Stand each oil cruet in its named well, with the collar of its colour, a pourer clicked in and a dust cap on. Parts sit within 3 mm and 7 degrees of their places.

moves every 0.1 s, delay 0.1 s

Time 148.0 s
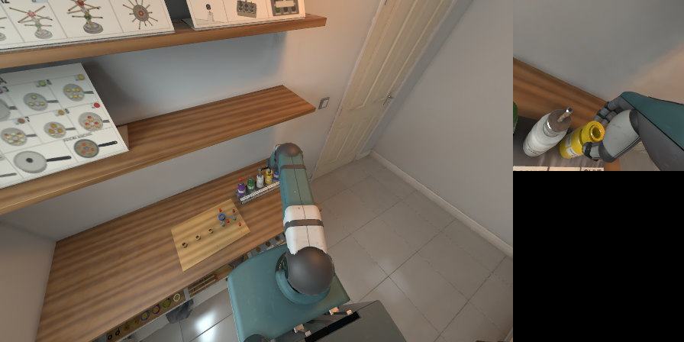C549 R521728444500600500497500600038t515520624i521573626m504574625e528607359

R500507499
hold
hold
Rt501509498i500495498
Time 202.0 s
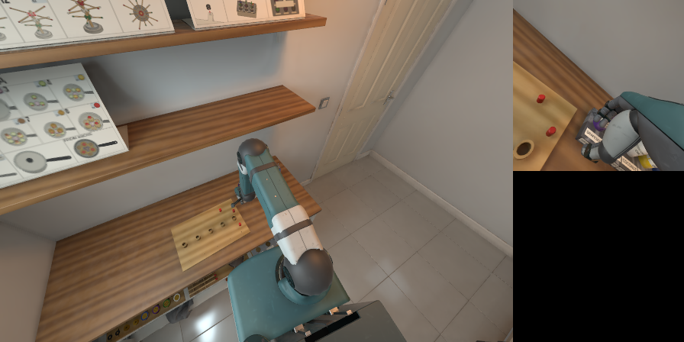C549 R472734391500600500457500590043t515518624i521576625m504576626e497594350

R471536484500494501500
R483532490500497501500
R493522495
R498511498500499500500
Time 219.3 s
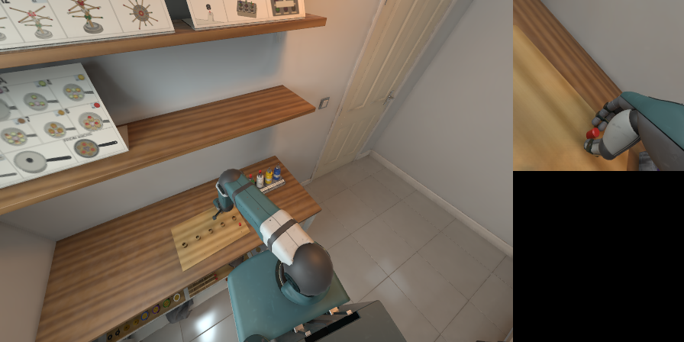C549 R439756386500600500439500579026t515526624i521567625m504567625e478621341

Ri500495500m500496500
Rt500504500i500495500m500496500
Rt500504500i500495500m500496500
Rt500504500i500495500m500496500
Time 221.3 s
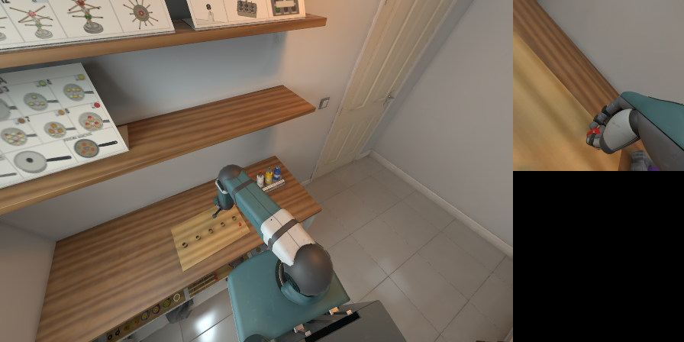C549 R441750387500600501440500580008t515534625i521557626m504557625e480614342

R545472516500509500500t502512496i499491497
R549476517500510500500
R550479517499510499500m500497498
R551480518500511499500
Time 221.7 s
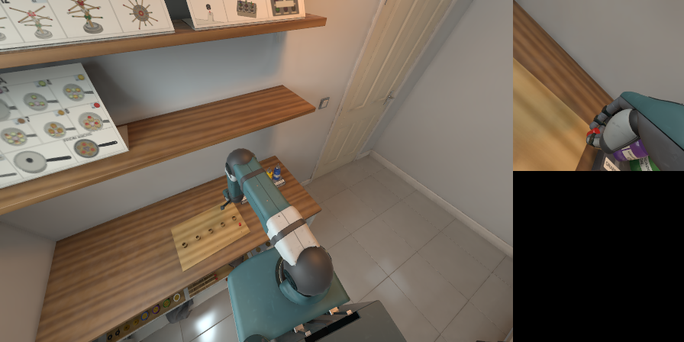C549 R458737393500600500451500587007t515535624i521557626m504557625e489600347

R552480519500511500500
R552480519500511500500
R552480518500511499500
R552480518500511499500
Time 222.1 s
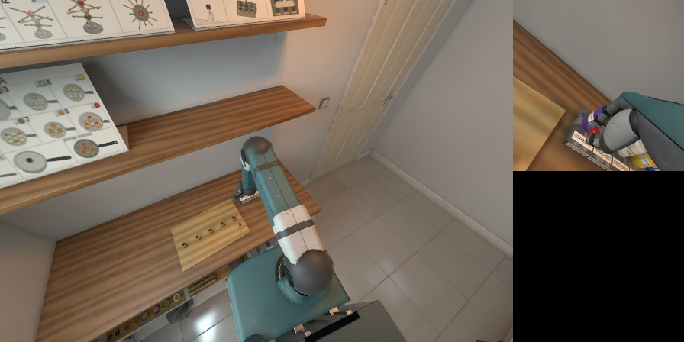C549 R479728400500600500465500594007t515535624i521557626m504557624e502591351

R552480518500511500500
R551480521500511500500
R550480523499511500500
R545479529500509499500
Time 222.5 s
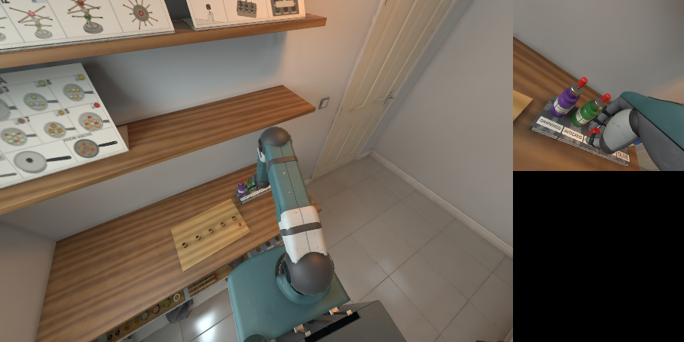C549 R501720408500600500481500598007t515535624i521557626m504557624e515584352

R539479536500508499500
R530481544500506500500
R521483549500505500500
R515486551
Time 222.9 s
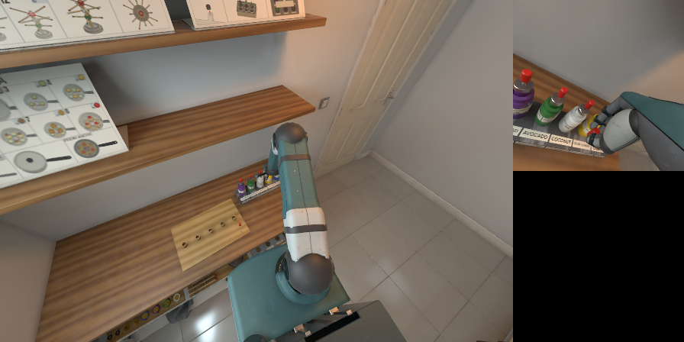C549 R516711423500600500493500600007t515535624i521557626m504557624e525581352

R511490547500502500500
R507497533i499490496m501497499
R504503518
R502504508501500500500
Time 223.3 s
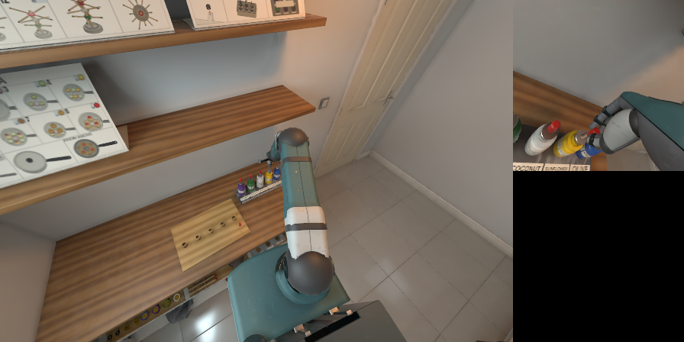C549 R521707441500600499497501600007t515535624i521557626m504557625e528588355

R501502504
R501500502501500500500
R500500500
hold
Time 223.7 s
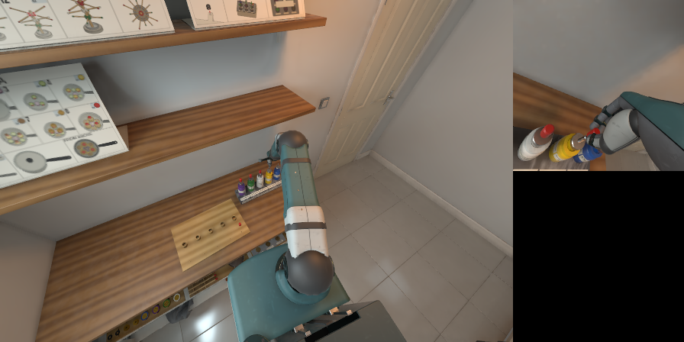C549 R522708444500600500497500600007t515535624i521557626m504557625e528591356

hold
hold
R500503500
R499506500
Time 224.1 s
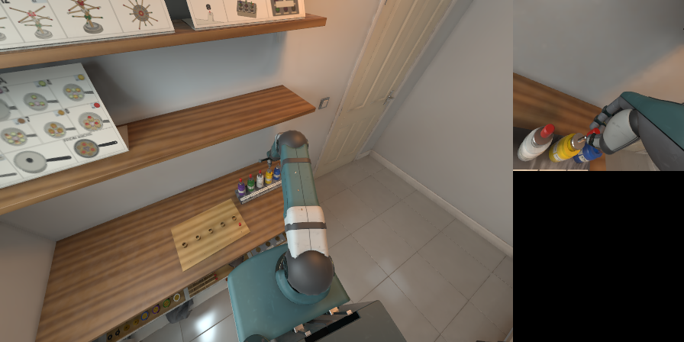C549 R522708444500600500497500600007t515535624i521557626m504557625e528591356

R499508500
R500509500
R500510500
R500510500
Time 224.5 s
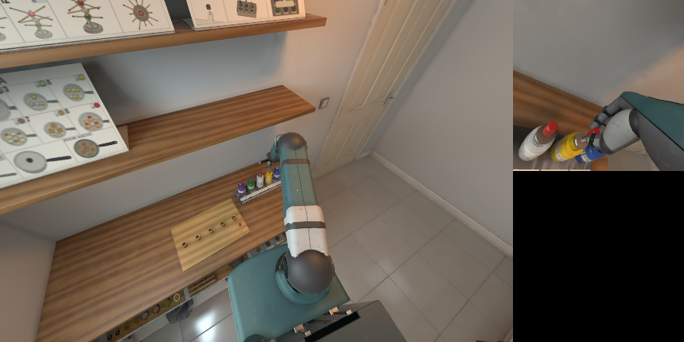C549 R521712444500600500497500600007t515535624i521557626m504557625e528593356

R500510500
R500509500
R500505500
hold
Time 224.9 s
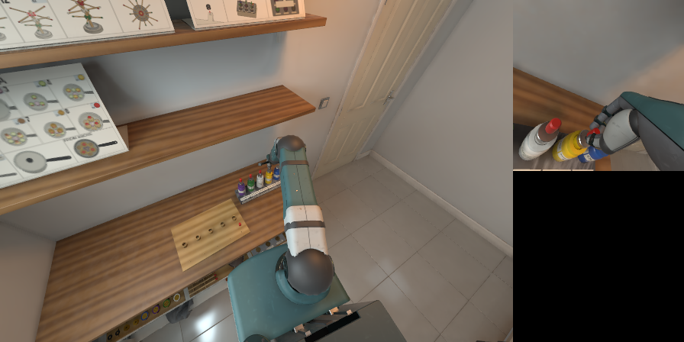C549 R521716444500600500497500600007t515535624i521557626m504557625e528597357

hold
Rt501506498i500495498m500499499
R500500500t500499500i500499500m500499500
Rt500498500i500502500m500502500
Rt500496500i500504500m500505500
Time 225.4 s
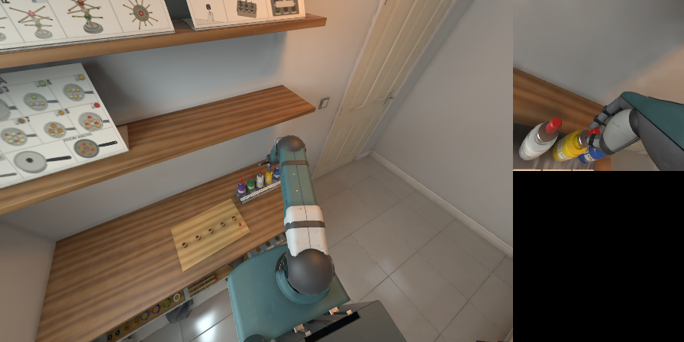C549 R521716444500600500497500600009t515533624i521557626m504557625e528597357

Rt500496500i500508500m500507500
Ri500506500
R500498500t500496500i500506500m500505501
R500491499i500504500m500504501
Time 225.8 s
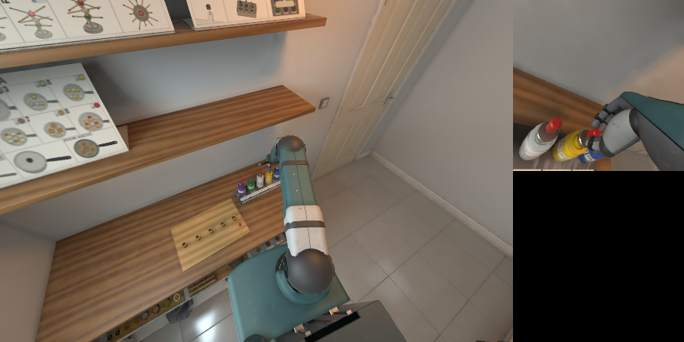C549 R521716444500600500497500600020t515529624i521564626m504564625e528597357

R500484497m500503500
R497481489500499500500
R494485477
R490498464500498500500
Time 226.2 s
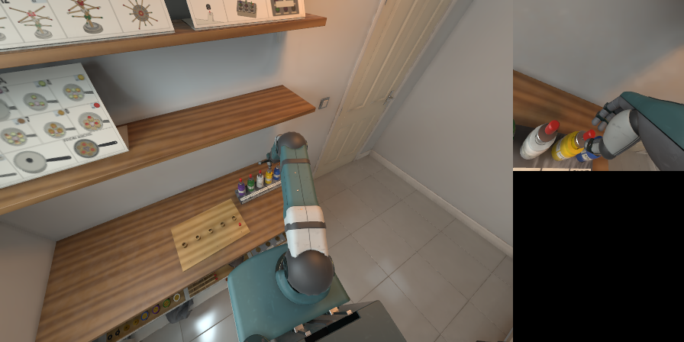C549 R521711442500600500496500600026t515527624i521568626m504567625e528591356

R486511454500497500500
R483519450499496500500
R481521451499496500500
R478522452500495500500
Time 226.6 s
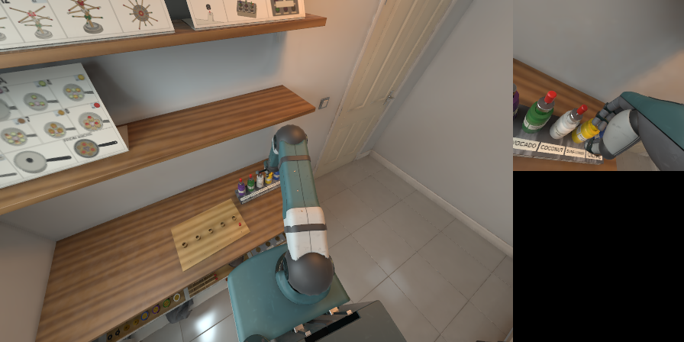C549 R516713424500600500492500600026t515527624i521568626m504568625e525584353

R475522454500494500500
R472522455499493500500
R470523456499492500500
R468523457500491500500
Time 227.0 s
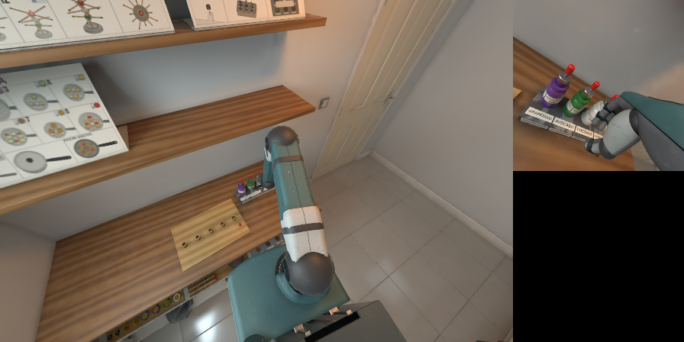C549 R506722404500600500484500599026t515526624i521568626m504568625e518585353

R468522458500491500500
R468522457499490500500
R467522457499490500500
R467522457500489500500
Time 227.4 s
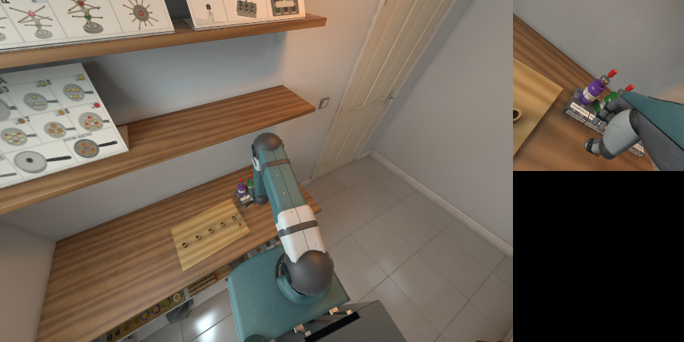C549 R493732386501600500470500595026t515526624i521568626m504568625e507592352

R467522458500489501500
R469523458500489501500
R472524462500489500500
R480522473500492500500
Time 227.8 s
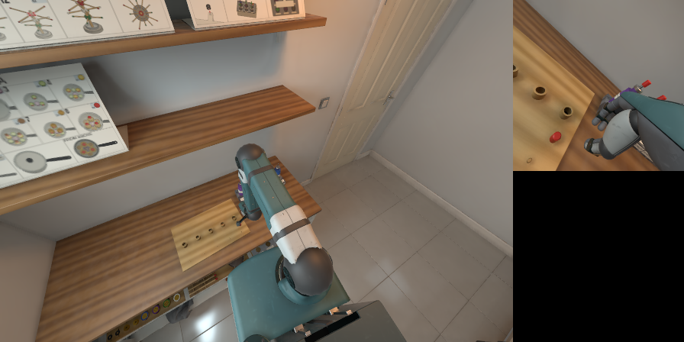C549 R480742368500600500455500589026t515526624i521568626m504568625e493601349

R488517485500496500500
R494510494
hold
R499500500500500500500
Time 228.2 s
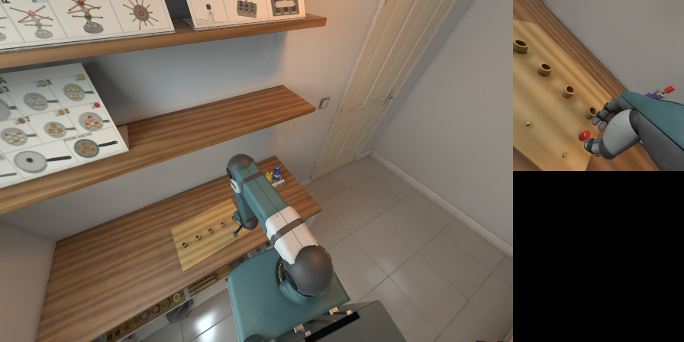C549 R474749361500600500448500586026t515526624i521568626m504568625e487609347

hold
hold
R499504499
R499508499
R499513500
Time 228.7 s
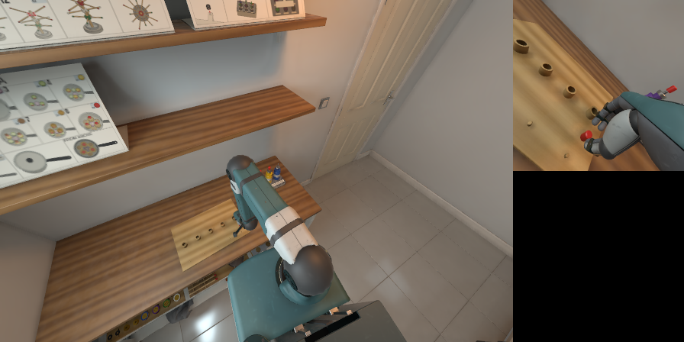C549 R474750360500600500448500585026t515526624i521568626m504568625e486609347

R499516500500500500500
R500514500
R500509499
hold
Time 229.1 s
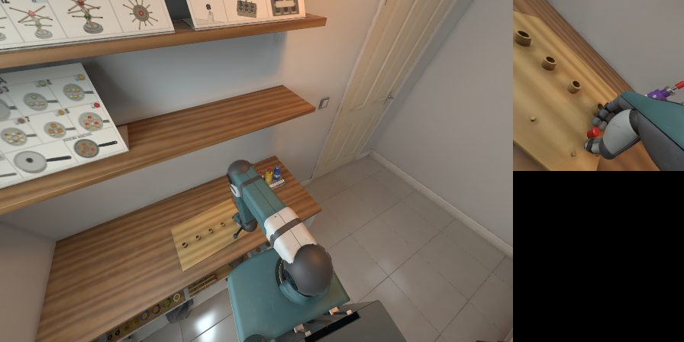C549 R474756361500600500448500585026t515526624i521568626m504568625e486615347

hold
hold
Rt500506500i500493499m500496500
hold
Ri500494500m500496500
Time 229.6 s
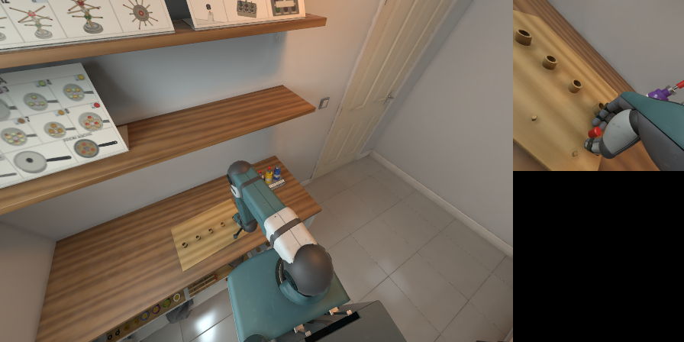C549 R473757360500600500448500585021t515529624i521564625m504566625e486616347

Rt500505500i500496500m500496500
Rt500504500i500496500m500496500
Rt500504500i500495500m500496500
Ri500495500m500495500
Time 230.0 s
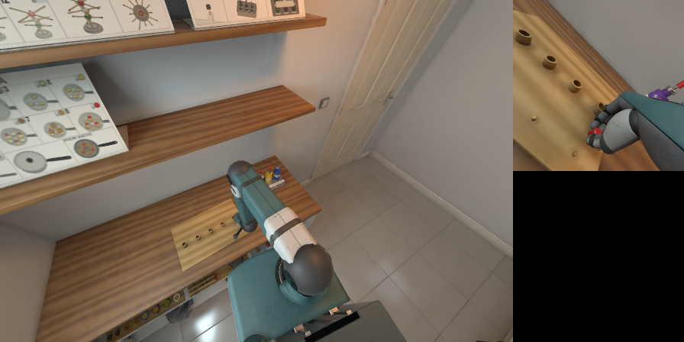C549 R473756360500600500448500585011t515534625i521559625m504561625e486616347

Rt500501500i500498500m499500500
Rt501506498i500498499m500499499
Rt501511497i500496498m500498499
Rt501513495i499494497m501496498
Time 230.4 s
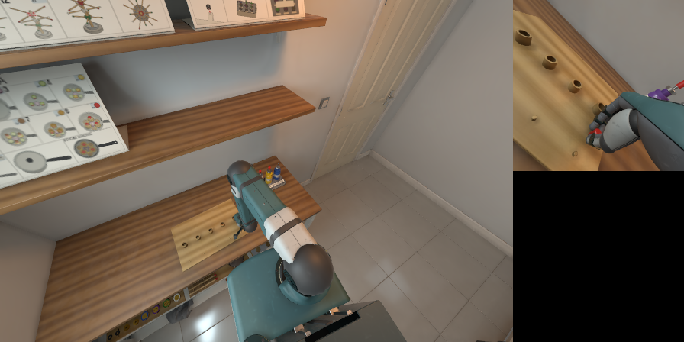C549 R473756360500600500448500585008t515536624i521556625m504560625e486616347

Rt501511496
Ri499494498m500494498
hold
hold
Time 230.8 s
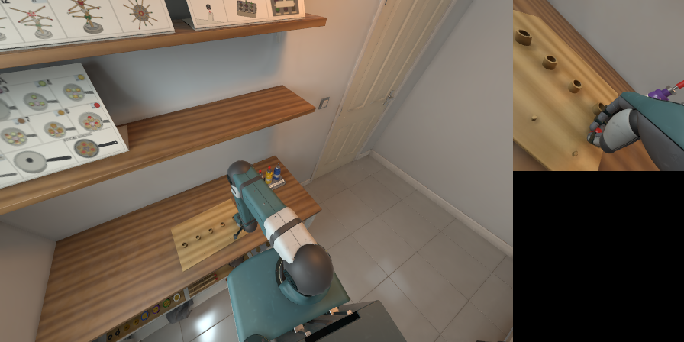C549 R473756360500600500448500585005t516538624i521555625m504561625e486616347

R501492500t500510497m501494497
R502483503500501500500
R510477513500504500500
R520475524500508500500
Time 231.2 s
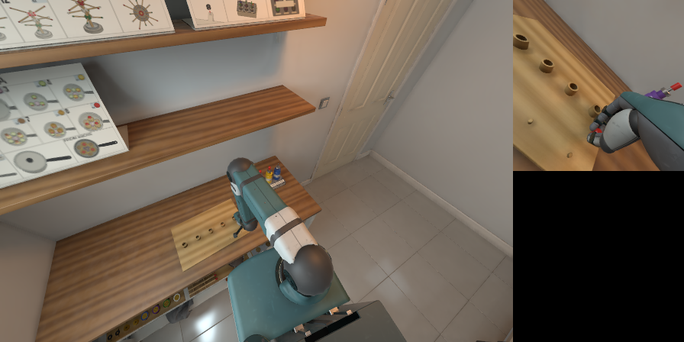C549 R474752361500600500449500586005t515537624i521555625m504560625e487613347

R528476533500511500500
R533477539500512500500
R535478541500512500500
R536478542500512500500
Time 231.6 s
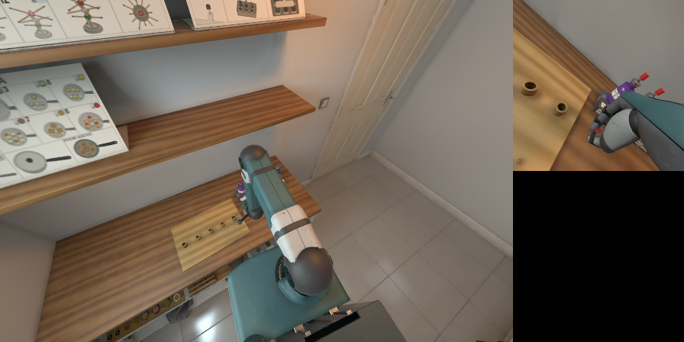C549 R486742376500600500463500593005t515537624i521554625m504560625e497602352

R536478542500511499500
R536478543500510499500
R537479542500510500500
R537479542500510500500
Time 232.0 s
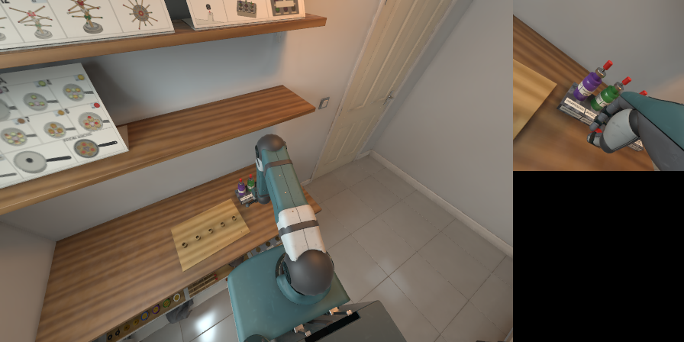C549 R500732393500600500479500598005t515537624i521554625m504560625e511593354

R536479541500509500500
R536478542500508500500
R536478542500508500500
R535478542500507500500
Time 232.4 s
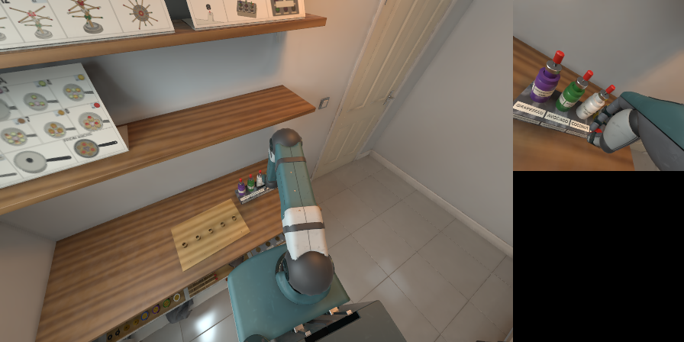C549 R515723411500600499492500600005t515537624i521554625m504560625e522588354

R533479543501506499500t499510497i500496499
R531479544501505500500
R528479546500505500500
R525479548500504500500
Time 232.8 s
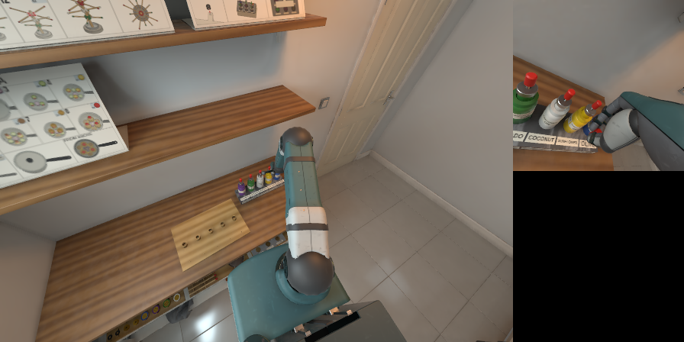C549 R528714430500600500501500600005t515537624i521554625m504560625e530587354

R521481547501503500500
R517484545501502500500
R511494532
R506502517500501500500
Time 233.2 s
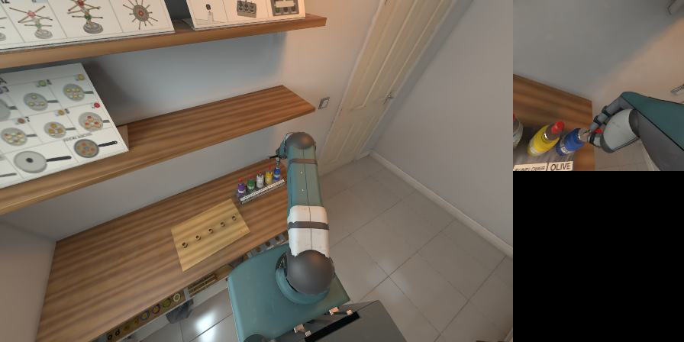C549 R536707449500600500505500600005t515537624i521554625m504560625e535593356

R503504507
R502501504
R501501501501500500500
hold
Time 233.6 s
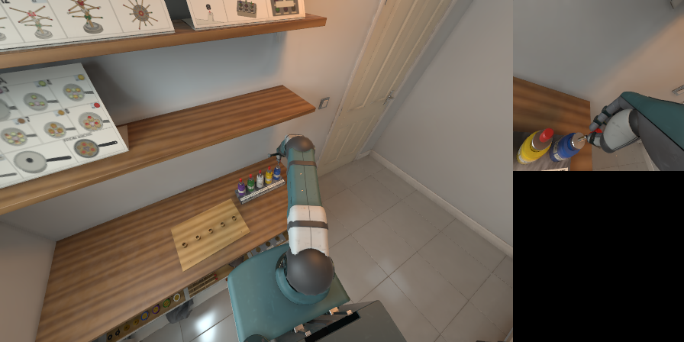C549 R537708453500600499506501600005t515537624i521554625m504560625e535598357

R500500500
hold
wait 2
R498501499
R497502499500499500500
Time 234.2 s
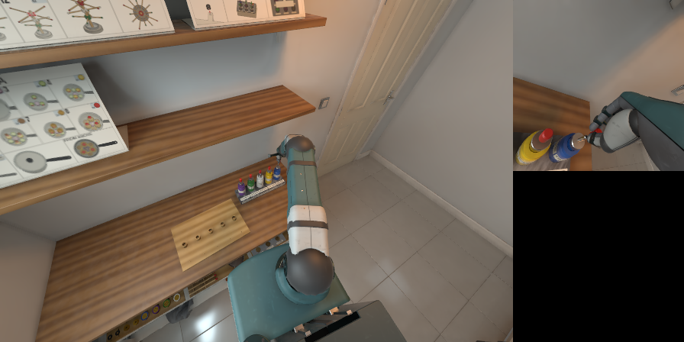C549 R537708452500600500506500600005t515537624i521554625m504560625e535598357

R497503500
R497504500
R498506500
R499508500
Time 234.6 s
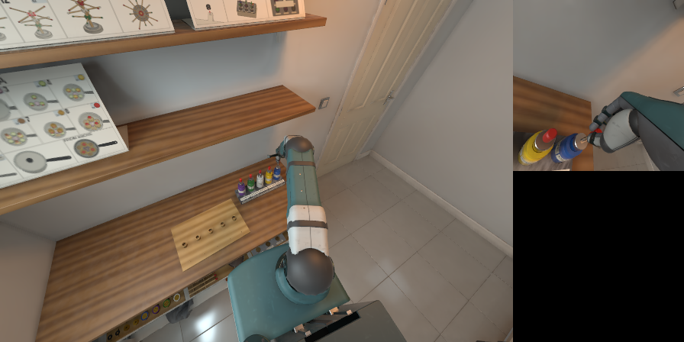C549 R536710452500600500505500600005t515537624i521554625m504560625e535598358

R500510500
R500511499
R500510500
R500509500
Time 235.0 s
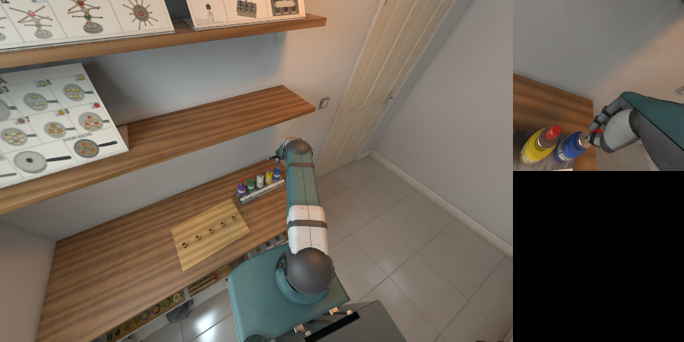C549 R536714452500600500505500600005t515537624i521554625m504561625e535602358

hold
hold
R500500500
Rt500510497m500493497
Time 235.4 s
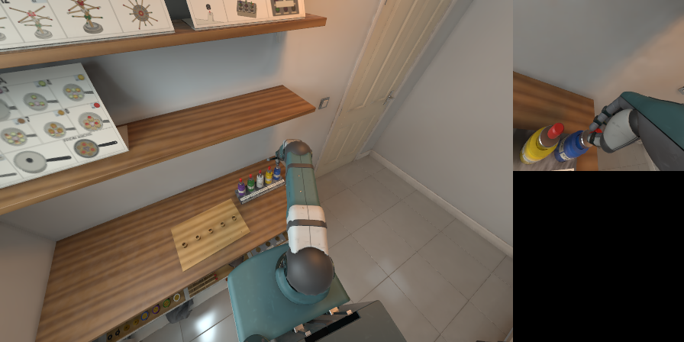C549 R536716452500600500505500600005t515537624i521554625m504561625e535604358

Rt500507498i500497499m500495498
Rt500503499i500499499m500498499
R500499500t500499500i500501500m500501500
Rt500497500i500504500m500503500
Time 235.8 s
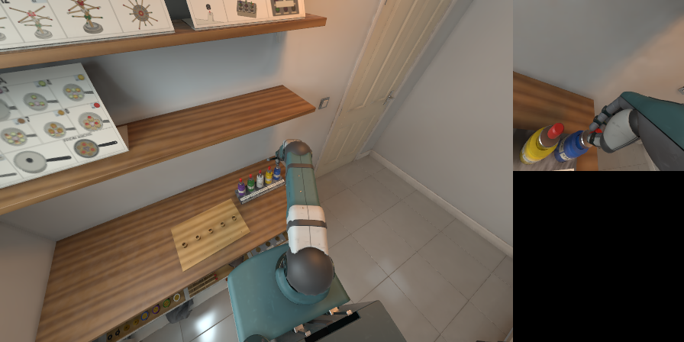C549 R536716452500600500505500600006t515536624i521555625m504561625e535604358

Rt500495500i500505500m500505500
Rt500492500i500510500m500507500
Rt500494500m500503500
Ri500505501m500499500
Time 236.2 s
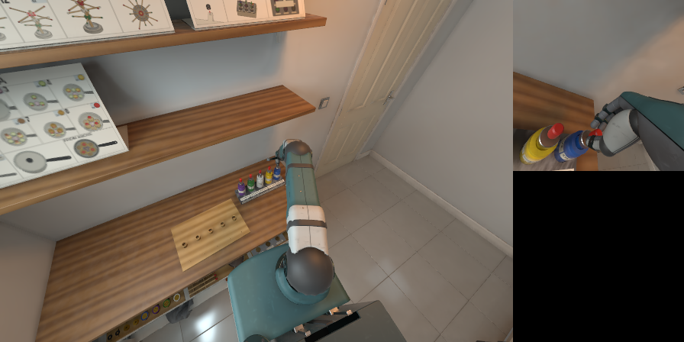C549 R536716452500600500505500600020t514530624i521562625m504567625e535604358

R500498500t501494500i500506501m500503500
R500493500t501483500i500517500m500515500
R500485498t500477500i500523500m500519500
R500474489m500518500
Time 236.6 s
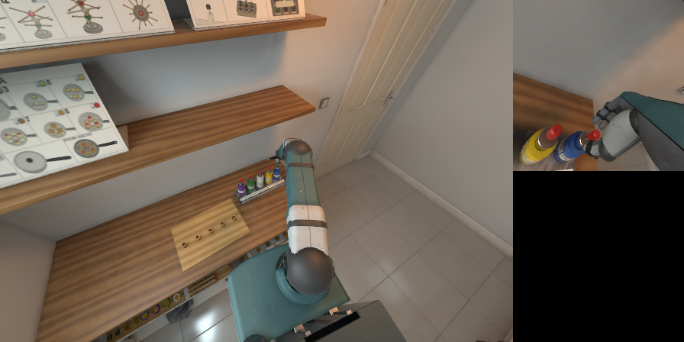C549 R536714452500600500505500600042t515519625i521576626m504576626e535603358

R499465479t500490500
R499461471
R499462467
R499465466
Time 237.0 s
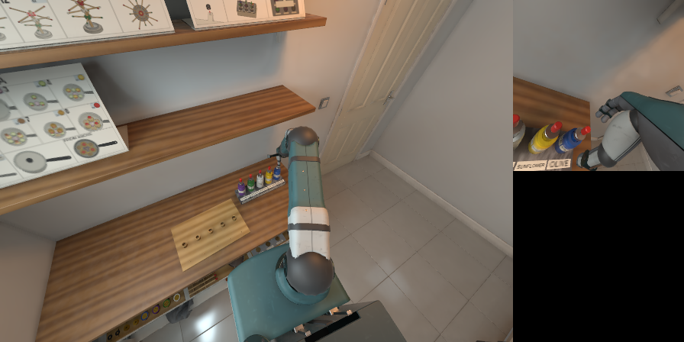C549 R536699443500600501505499600070t515504625i521589626m504589625e535586354

R499470468
R499481475
R500491483
R500498492
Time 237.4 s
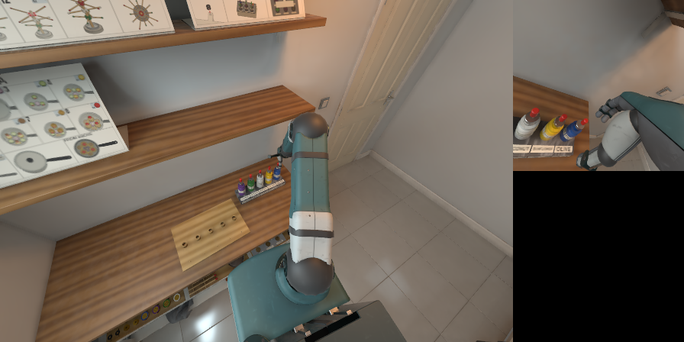C549 R535689431500600501505499600070t515504625i521589626m504589625e534569346

hold
hold
R500500500500500500500
hold
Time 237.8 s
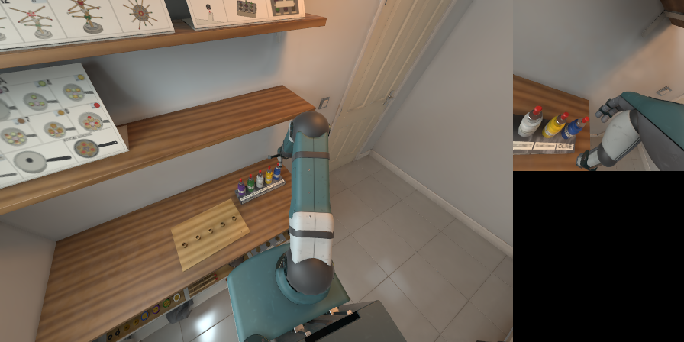C549 R535688430500600500505500600070t515504625i521589626m504589625e534568345

hold
hold
hold
hold
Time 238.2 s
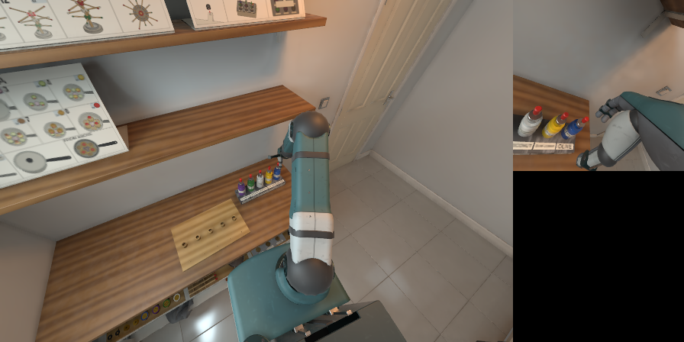C549 R535688430500600500505500600070t515504625i521589626m504589625e534568345

done
